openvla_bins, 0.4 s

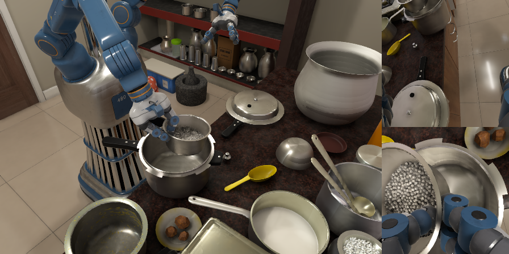R -74 16 725, 40 80 45, -81 54 -24, 0, tips 0 -17 115, 16 2 116, -15 0 116. L 113 -354 1073, -31 92 -22, -79 -12 60, 115, tips 0 72 116, 15 -71 117, -15 -71 117. Camera 675, 0 -77 -64

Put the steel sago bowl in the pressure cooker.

128 168 163 131 121 143 0 128 128 128 128 128 128 128 128 128 128 128 128 128 128 128 255 128 128 128 128 128 128 128 128 128
